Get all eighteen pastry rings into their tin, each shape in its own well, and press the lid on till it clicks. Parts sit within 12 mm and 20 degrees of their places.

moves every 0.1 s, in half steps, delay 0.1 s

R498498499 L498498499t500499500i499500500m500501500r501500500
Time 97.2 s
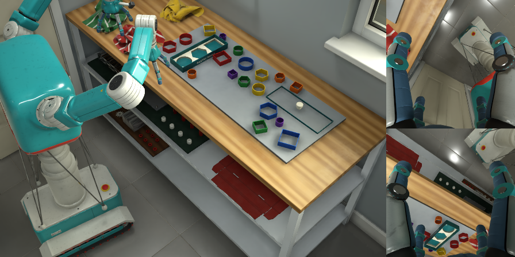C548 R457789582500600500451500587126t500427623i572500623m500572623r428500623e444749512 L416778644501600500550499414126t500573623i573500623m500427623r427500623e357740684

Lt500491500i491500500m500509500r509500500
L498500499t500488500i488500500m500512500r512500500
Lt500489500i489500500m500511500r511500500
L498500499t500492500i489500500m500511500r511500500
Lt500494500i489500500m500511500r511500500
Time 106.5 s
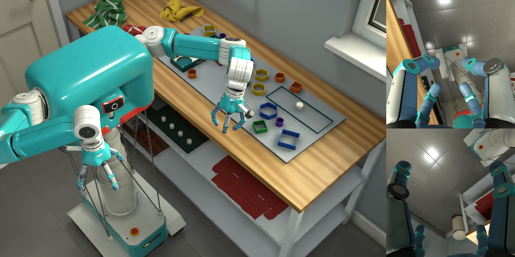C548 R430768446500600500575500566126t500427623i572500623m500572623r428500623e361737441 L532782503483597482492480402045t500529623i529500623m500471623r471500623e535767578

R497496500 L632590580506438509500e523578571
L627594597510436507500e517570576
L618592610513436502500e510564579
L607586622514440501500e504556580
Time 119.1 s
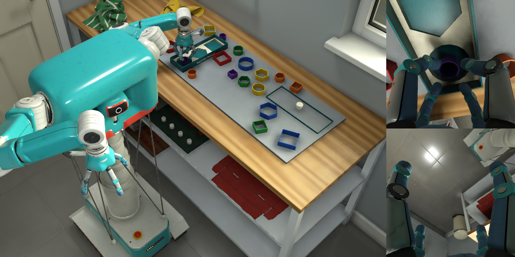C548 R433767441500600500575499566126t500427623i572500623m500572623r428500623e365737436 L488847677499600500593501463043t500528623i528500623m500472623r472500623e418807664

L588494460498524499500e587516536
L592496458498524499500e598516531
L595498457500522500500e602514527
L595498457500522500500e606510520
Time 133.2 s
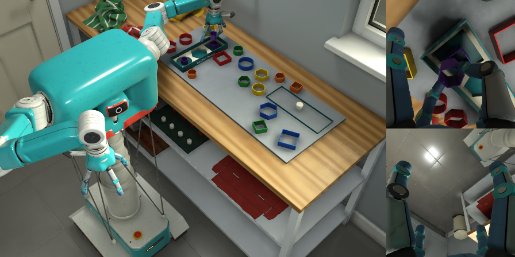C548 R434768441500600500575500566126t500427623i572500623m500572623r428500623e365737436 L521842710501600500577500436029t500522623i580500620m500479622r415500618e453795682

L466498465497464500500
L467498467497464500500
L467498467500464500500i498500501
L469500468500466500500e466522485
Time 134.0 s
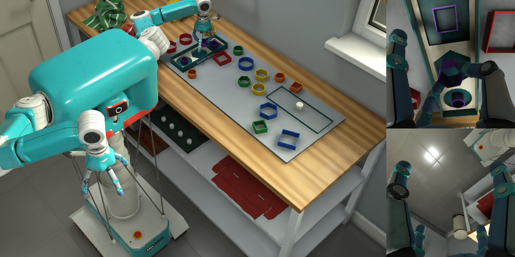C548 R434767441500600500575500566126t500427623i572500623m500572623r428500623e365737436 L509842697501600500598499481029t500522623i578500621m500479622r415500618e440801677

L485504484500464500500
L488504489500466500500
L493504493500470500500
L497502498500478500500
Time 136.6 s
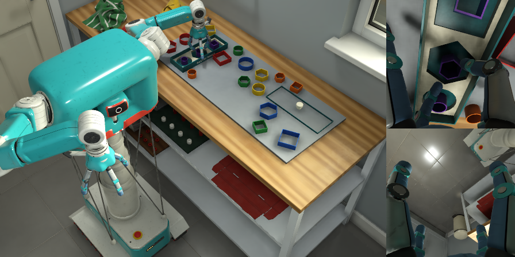C548 R434767441500600500575499566126t500427623i572500623m500572623r428500623e365737436 L504847693503600499599497517040t500527623i594500611m500473623r410500614e435808673

Li502500498
Lr496500497
L499498502i501500499
hold
Lr497500497
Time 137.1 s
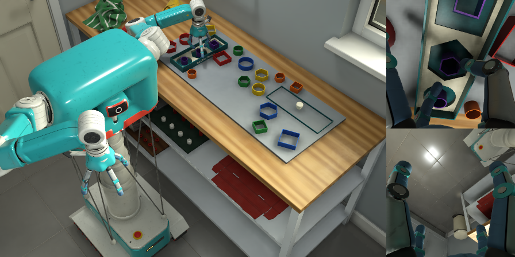C548 R434767441500600500575500566126t500427623i572500623m500572623r428500623e365737436 L504846693503600499599497517040t500527623i596500609m500473623r408500613e435807673

Lt500503501i499500501m500497501r499500499
Lt500513504i494500505m500486504r505500503
Lt500528504i486500510m500470504r512500507
Lt500535500i480500512m500461500r516500509
Lt500531497i482500510m500467497r514500507
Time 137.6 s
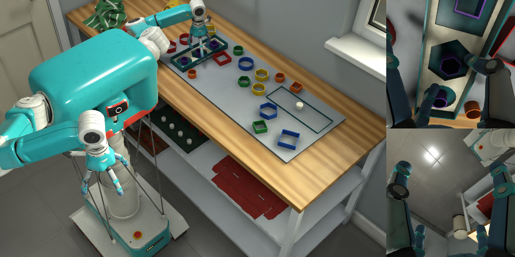C548 R434767441500600500575499566126t500427623i572500623m500572623r428500623e365737436 L504846693503600499599497517078t500546627i588500615m500454627r417500619e435807673

Lt500519496r507500503
Lt500511497m500491497r502500499
Lr498500498
Lt500502500
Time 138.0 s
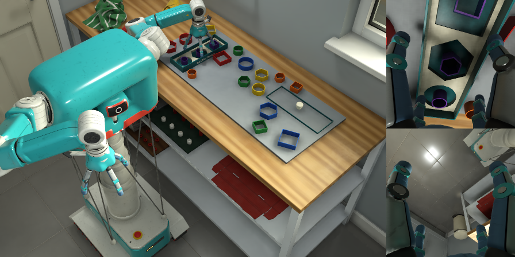C548 R434767441500600500575499566126t500427623i572500623m500572623r428500623e365737436 L504846693503600499599497517126t500572623i574500623m500429624r430500625e435807673

L503496500500498500500t500493500i493500500m500505499r503500498
L512496494500492500500t500487500i487500500m500512500r511500499
L524494488500488500500i488500500m500512500
L542494479499486502500t500491500i489500500m500511500r510500500e541516505
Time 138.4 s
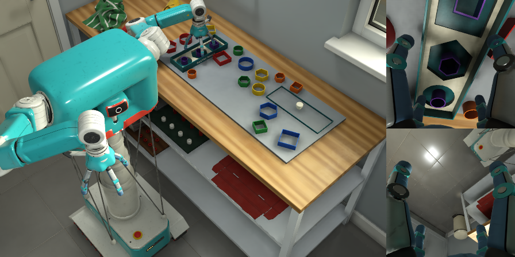C548 R433767441500600500575499566126t500427623i572500623m500572623r428500623e365737436 L506846692503600499598497521114t500564623i564500623m500436623r436500624e437808673

L557496472499486502500t500493500i488500500m500511500r511500500
L569498466500486500500i488500500m500511500r512500500
L574498462502486501500t500495500i488500500m500511500r511500500
L578496460502486501500t500494500i488500500m500511500r511500500e572492513
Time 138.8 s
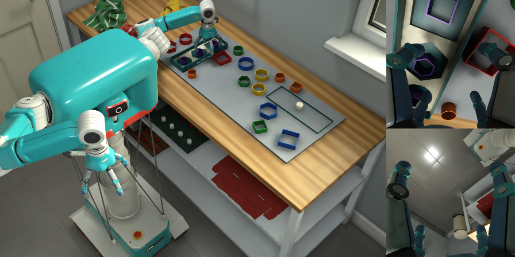C548 R434767441500600500575499566126t500427623i572500623m500572623r428500623e365737436 L519846686503600499595498531093t500555623i550500623m500449623r449500623e451811675

L578498460500486500500t500493500i488500500m500512500r512500500e571486512
L577498462500486500500t500492500i488500500m500512500r512500500e573488506
L577498462500486500500t500491500i495500500m500510500r511500500e573480506
L577498462500486500500t500491500i495500500m500505500r505500500e576482501
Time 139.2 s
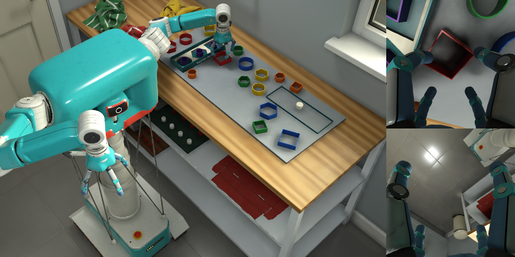C548 R434767441500600500575499566126t500427623i572500623m500572623r428500623e365737436 L536845678502600500591498541072t500547623i537500623m500462623r462500623e466807677

L577498462500486500500t500489500i496500500m500504500r504500500e576476498
L577498462500486500500t500498499i495500499m500505499r505500499e576474493
L579498463500486500500t500499500i499500500m500501500r502500500
L577498462500486500500t500499500i499500500m500501500r501500500
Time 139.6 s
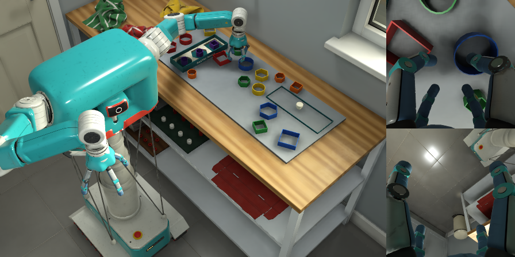C548 R434767441500600500575499566126t500427623i572500623m500572623r428500623e365737436 L553846670501600500586499550057t500538623i533500623m500468623r468500623e483802676

L578498460500486500500t500494500i494500499m500506499r505500499
L577498462500486500500t500495500i499500500m500499500r499500500
L579496463500486500500t500497499i497500499m500503499r503500499
L579496463501486498500t500499500i503500500m500497500r497500500
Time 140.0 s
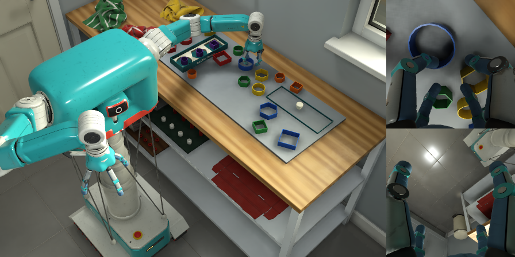C548 R434768441500600500575499566126t500427623i572500623m500572623r428500623e365737436 L568846662501600500581500558051t500534623i530500623m500470623r470500623e497801671

L577498462501486498500t500499500
L577498462500486500500i503500501
L573496464500486500500e571492436
L564496470500486500500
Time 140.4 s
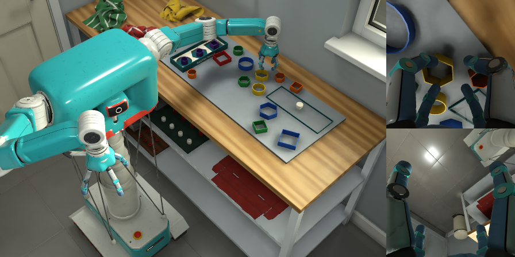C548 R434767441500600500575499566126t500427623i572500623m500572623r428500623e365737436 L588845653500600500574500568052t500533623i533500623m500468623r467500623e517798656

L550496475498486499500
L537496483500486497500
L523498489501490498500
L511498495
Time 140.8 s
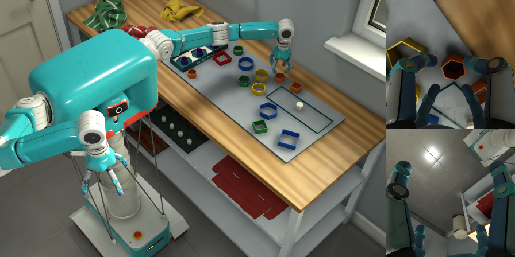C548 R434768441500600500575499566126t500427623i572500623m500572623r428500623e365737436 L598845649500600500566500575052t500533623i533500623m500468623r467500623e525796647

L503498500500498500500
hold
hold
B502500500
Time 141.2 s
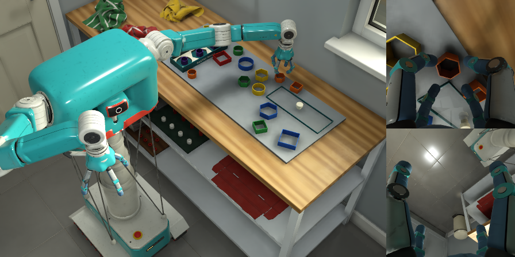C548 R434767441500600500575499566126t500427623i572500623m500572623r428500623e365737436 L599845648500600500565500576052t500533623i533500623m500468623r467500623e526796646

B512500500
B527500500
B540500499
B546500499
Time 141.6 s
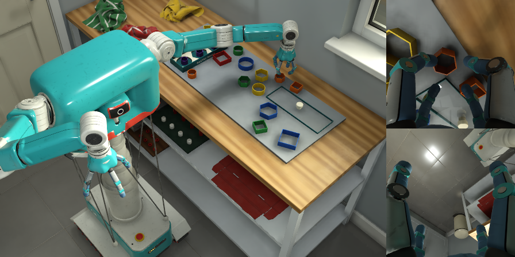C548 R439767435501600500575499566126t500427623i572500623m500572623r428500623e372737428 L604845643501600500565500576052t500533623i533500623m500468623r467500623e533796639

B544500499
B535500499
B521500499
hold
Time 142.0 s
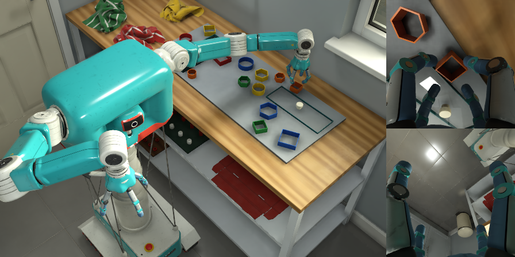C548 R451768422500600501575500566126t500427623i572500623m500572623r428500623e382737417 L615846630500600500565500576052t500533623i533500623m500468623r467500623e543796628

hold
hold
hold
hold
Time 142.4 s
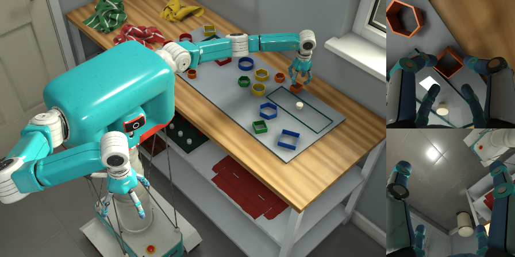C548 R451767422500600500575499566126t500427623i572500623m500572623r428500623e382737417 L616845629500600500565500576052t500533623i533500623m500468623r467500623e543796627

hold
hold
hold
L498500499
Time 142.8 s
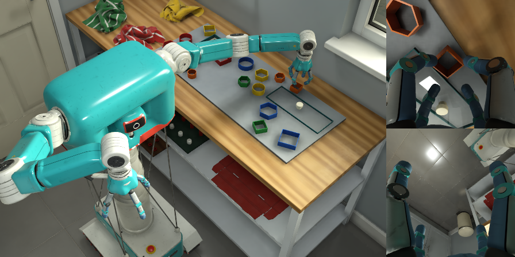C548 R451767422500600500575499566126t500427623i572500623m500572623r428500623e382737417 L616845629500600500565500576052t500533623i533500623m500468623r467500623e543796627

L494514498
L490528497
L493530500
L497526500
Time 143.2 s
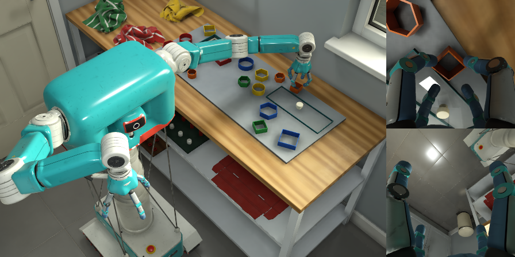C548 R451767422500600500575500566126t500427623i572500623m500572623r428500623e382737417 L615850629500600500565500576052t500533623i533500623m500468623r467500623e542799628

L499520502
L499516502t500496500i495500500m500503500r503500500
L499510502t500495500m500504500r504500500
L500504500t500495500i494500500r504500500
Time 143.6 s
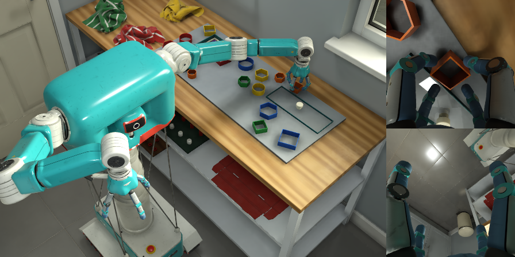C548 R451767422500600500575500566126t500427623i572500623m500572623r428500623e382737417 L615854629500600500565500576049t500531623i531500623m500469623r468500623e542800627

Lt500495500i495500499m500504500r504500500
Li496500499m500504500r504500500
L497498500t500499500i499500500m500501500r502500500
Lt500497499i494500499m500504499r504500499
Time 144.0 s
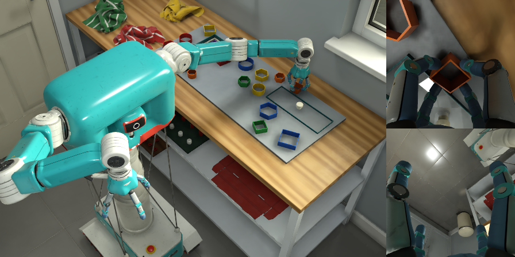C548 R451768422500600500575500566126t500427623i572500623m500572623r428500623e382737417 L615855629500600500565500576040t500526623i527500623m500472623r472500623e542800627

L499498502t500493497i489500496m500509497r509500497
Lt500491497i486500495m500513496r512500496
L500494500t500492497m500512496
L500474500
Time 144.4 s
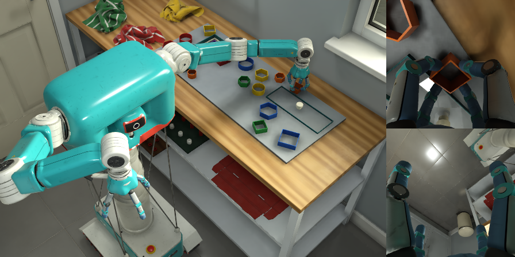C548 R451768422500600500575500566126t500427623i572500623m500572623r428500623e382737417 L615855629500600500565500576037t500525623i525500623m500474622r474500622e542800627

L498454503
L485444514i488500496
L467448528499502502500
L446464547e453496558
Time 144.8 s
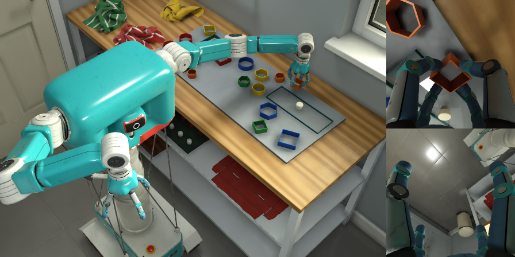C548 R451768422500600500575500566126t500427623i572500623m500572623r428500623e382737417 L613846630500600500565499576037t500525623i525500623m500474622r474500622e539796633

L430478563500504500500e434508568
L420490570500504500500
L418496572
L419498575499502502500
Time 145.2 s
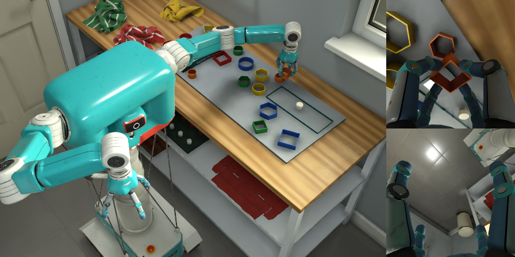C548 R451767422500600500575500566126t500427623i572500623m500572623r428500623e382737417 L597842643500600500567500574037t500525623i525500623m500474622r474500622e523797647

L419498575499504502500
L420498573500504500500e422510540
L420498570500504500500
L420498570
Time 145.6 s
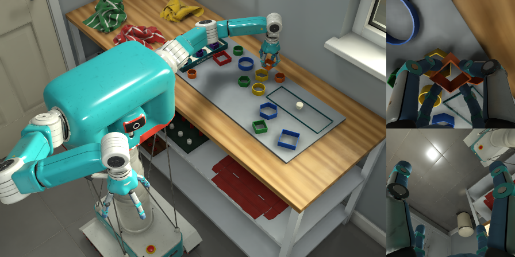C548 R451768422500600500575500566126t500427623i572500623m500572623r428500623e382737417 L580842659501600500569500572037t500525623i525500623m500474622r474500622e505799656

L421498571502504501500
L421498571
L421498571499504502500
L421498571499504502500e435498512
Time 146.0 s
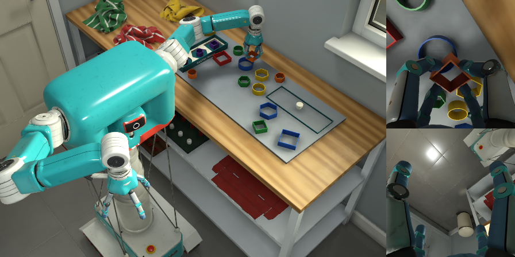C548 R450767422500600500575500566126t500427623i572500623m500572623r428500623e382737417 L564842672500600501571499571037t500525623i525500623m500474622r474500622e493797660

L420498570500504500500
L420498570500504500500
L421498571
L421498571500504500500
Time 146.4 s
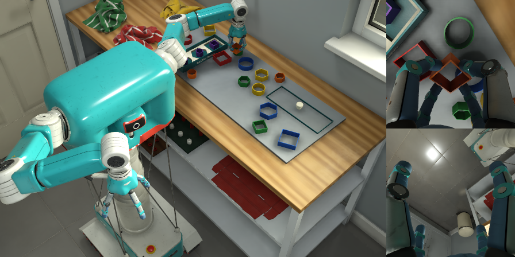C548 R450767422500600500575500566126t500427623i572500623m500572623r428500623e382737417 L545841689500600500573500568037t500525623i525500623m500474622r474500622e476795663

L422498570e456494500
R500498500 L429500564502504501500e465500497
L439502557e475508494
L455506542500502500500e486512495
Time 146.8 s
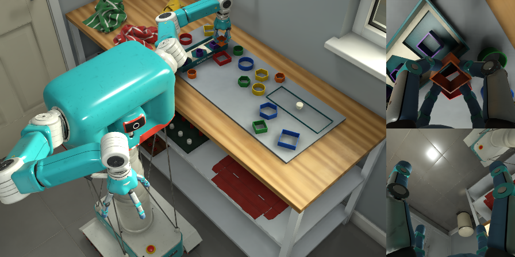C548 R450767422500600500575499566126t500427623i572500623m500572623r428500623e382737417 L530842702500600500575500566037t500525623i525500623m500474622r474500622e469794663

L472508524500504500500
L486506512
hold
L500498500
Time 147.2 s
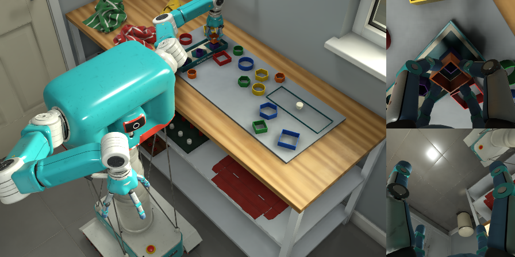C548 R451767422500600500575499566126t500427623i572500623m500572623r428500623e382737417 L523843708500600500576500565037t500525623i525500623m500474622r474500622e467795662

hold
hold
L502506501498498499500
L502514501498498496500
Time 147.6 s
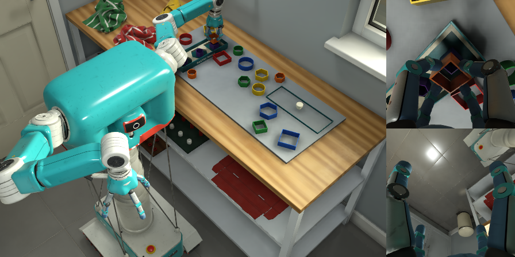C548 R451767422500600500575499566126t500427623i572500623m500572623r428500623e382737417 L523844708500600500576500565037t500525623i525500623m500474622r474500622e467796662

L502516501
L500516500498500499500
L500524500
L500530500
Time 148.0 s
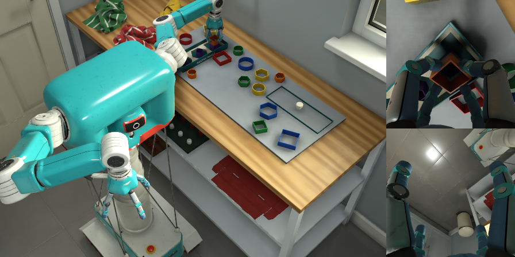C548 R450767422500600500575499566126t500427623i572500623m500572623r428500623e382737417 L523848708502600499576499565037t500525623i525500623m500474622r474500622e468798661

L500528500
L499518502t500495498i491500497m499509497r508500497
L499508502t500498499i497500499m500503499r503500499
L500502500t500501500i501500500m500499500r499500500
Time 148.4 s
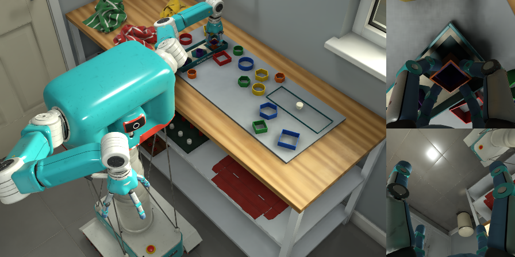C548 R451767422500600500575499566126t500427623i572500623m500572623r428500623e382737417 L523853708502600499576500566038t500525623i525500623m500474622r474500622e468800661

Lt500502500i502500500m500498500r498500500
Lt500503500i503500500m500497500r497500500
hold
Lt500502500i503500500m500499500
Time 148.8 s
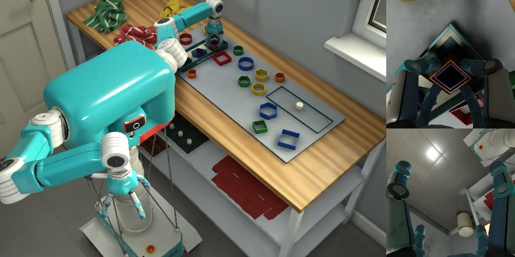C548 R451767422500600500575499566126t500427623i572500623m500572623r428500623e382737417 L523853708502600499576499565043t500528623i527500623m500471623r471500623e468800661

Lt500502500
Lm500499500
Li501500500
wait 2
L500476500
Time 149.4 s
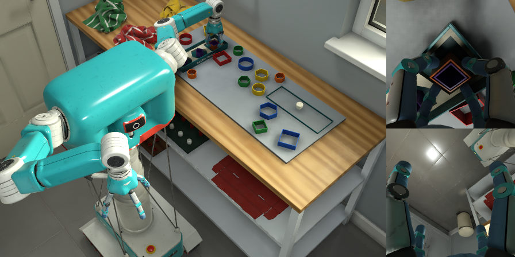C548 R451767422500600500575499566126t500427623i572500623m500572623r428500623e382737417 L523853708502600499576499565047t500530623i530500623m500470623r470500623e468800661

L502456497500498500500t500504500i504500500m500497500r496500500
L520458482500490500500e506496502
L541474463500482500500
L563488447500478500500
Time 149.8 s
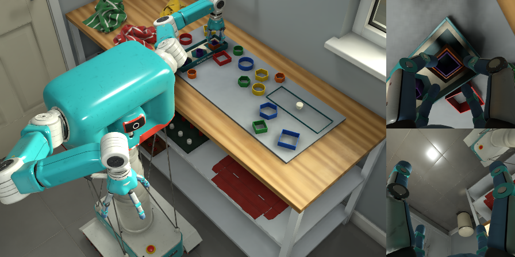C548 R450768422500600500575499566126t500427623i572500623m500572623r428500623e382737417 L526846706502600499572499569052t500533623i533500623m500467623r467500623e468798661

L574492438500478500500
L578496433500478500500
L579498431500476500500e553522491
L579500431499476502500e560522489
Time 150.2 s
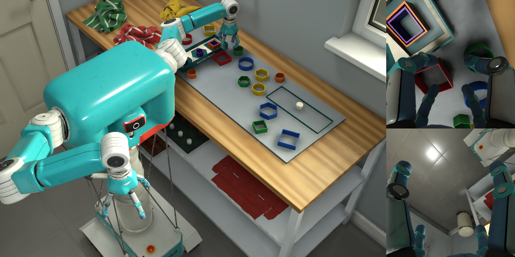C548 R451767422500600500575499566126t500427623i572500623m500572623r428500623e382737417 L544845691502600500558499582054t500534623i534500623m500467623r466500623e478802661

L579500431500476500500e563518488
L578498433500478500500e564514487
L578496433500478500500e565502488
L578498433500476500500e564490490
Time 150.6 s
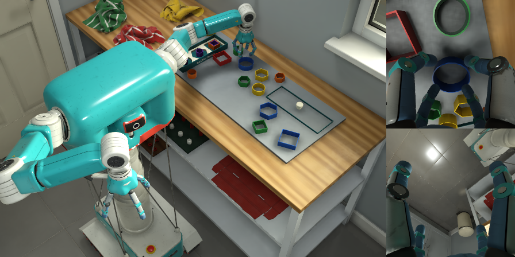C548 R451767422500600500575499566126t500427623i572500623m500572623r428500623e382737417 L562845676501600500543500590054t500534623i534500623m500467623r466500623e492804658

L578498433500476500500e565484488
L578498433500478500500e568480485
L578500433500478500500
L578500433500476500500
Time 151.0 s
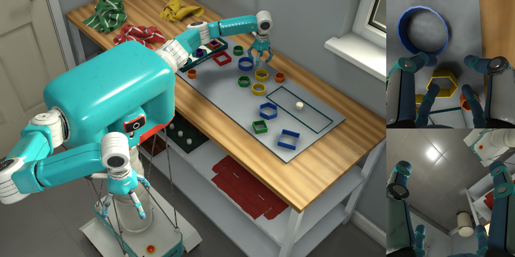C548 R451767422500600500575499566126t500427623i572500623m500572623r428500623e382737417 L579846662500600500527499596054t500534623i534500623m500467623r466500623e507801655

L577498435500476500500
L571500440500478500500
L561504450498478499500
L543510464498478499500
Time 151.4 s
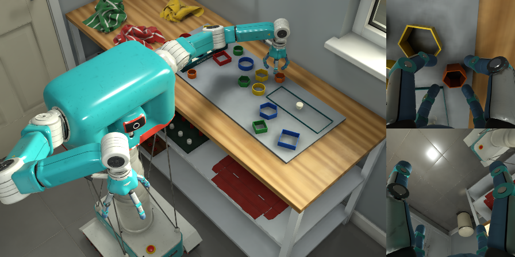C548 R451768422500600500575499566126t500427623i572500623m500572623r428500623e382737417 L595846649500600500510500600054t500534623i534500623m500467623r466500623e523801646

L525512479500482500500
L509508491500490500500
L501502498
hold
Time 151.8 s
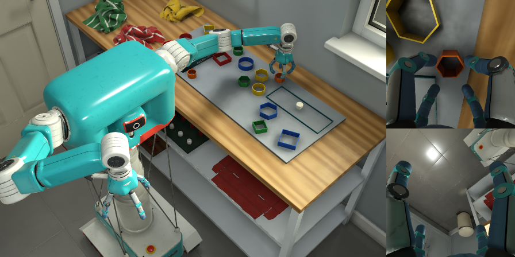C548 R451767422500600500575499566126t500427623i572500623m500572623r428500623e382737417 L598848646500600500501500600054t500534623i534500623m500467623r466500623e526801643

hold
L497512500
L497526500
L499528502
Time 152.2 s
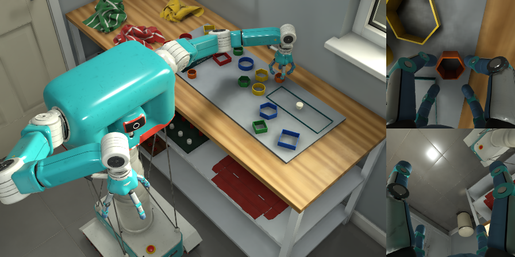C548 R451767422500600500575499566126t500427623i572500623m500572623r428500623e382737417 L598850646500600500501500600054t500534623i534500623m500467623r466500623e526802643

L500520500t500497500i496500500m500503500r503500500
L498512499t500496500i495500500m500504500r504500500
hold
L500500500t500496500i495500500m500504500r504500500
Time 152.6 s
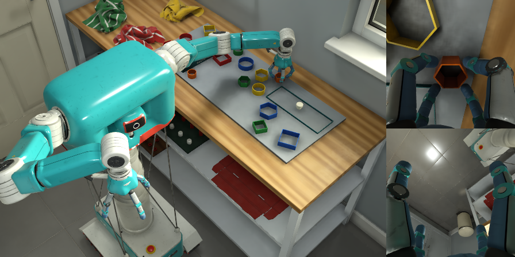C548 R451767422500600500575500566126t500427623i572500623m500572623r428500623e382737417 L598855646500600500501500600047t500530623i530500623m500470623r469500623e526804643

Lt500496500i496500500m500504500r504500500
hold
Li496500498m500503499r503500499
L499494502t500495498i491500496m500508497r508500497
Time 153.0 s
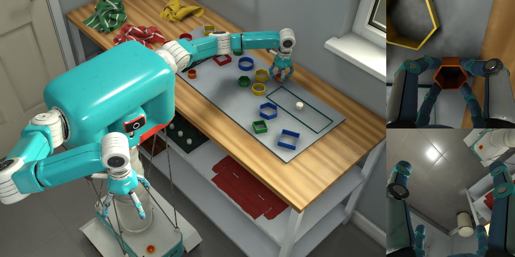C548 R451767422500600500575499566126t500427623i572500623m500572623r428500623e382737417 L598855646500600500501500600042t500528623i527500623m500472623r472500623e526804642

L499474502t500492497i487500495m500512496r512500496
L496454502e497488508
L480446510e483486520
L456450523e462480539
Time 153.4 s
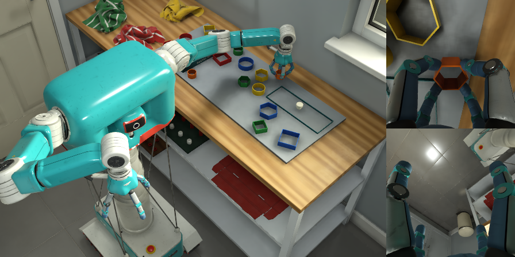C548 R451768422500600500575500566126t500427623i572500623m500572623r428500623e382737417 L597849646500600500501500600039t500527622i526500622m500474622r473500622e525802643

L430464536500502500500e434480554
L409480548e412480560
L400490553500502500500e400482556
L398494552e401490545
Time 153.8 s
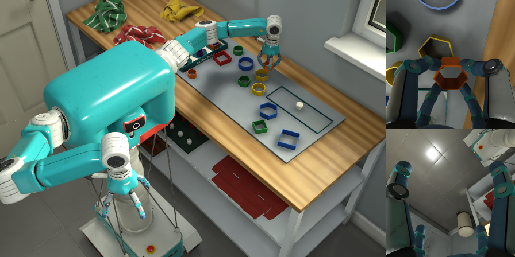C548 R451767422500600500575500566126t500427623i572500623m500572623r428500623e382737417 L579842656500600500502500600039t500527622i526500622m500474622r473500622e506797656

L399498551499502502500
L401498552499504502500
L401498552e405514513
L401498552500502500500e407514506
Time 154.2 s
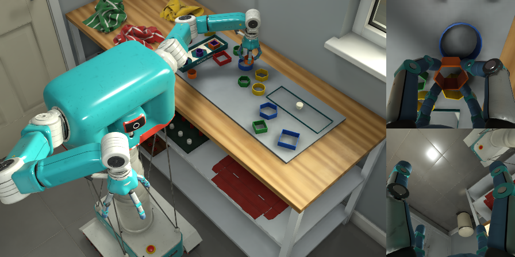C548 R451768422500600500575500566126t500427623i572500623m500572623r428500623e382737417 L557842666500600500504500600039t500527622i526500622m500474622r473500622e485798662

L401500552e406502504
L401498552500502500500e408490500
L401498552e410490494
L401498552499502502500e422506485
